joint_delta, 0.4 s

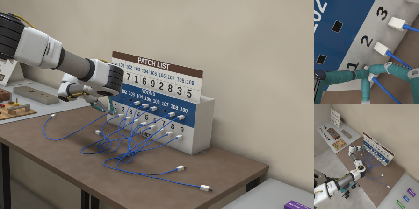R joints 68 9 -105 86 15 -73 -79, 709 111 77, 77 1 -64, -64 0 -77, 4, tips 0 -2 195, 11 4 198, -11 5 198. Torso joints 452. Base. Camera -512 -1253 646, 72 64 -28, 68 -73 7

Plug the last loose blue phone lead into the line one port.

R493505496515485489511505t500497500i503501500m497501500 B500500500
